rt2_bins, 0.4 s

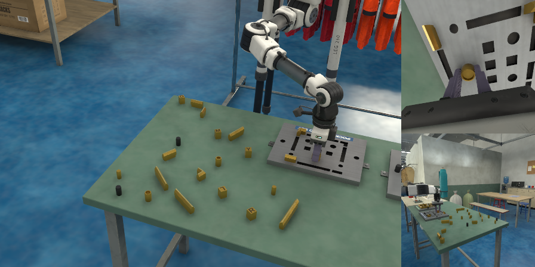R 814 158 35, 0 -1 -100, -100 7 0, 27. Base. Camera 2035 154 927, -78 -25 -57, -31 95 1

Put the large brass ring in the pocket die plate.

0 128 128 128 128 128 128 158 128 128 128
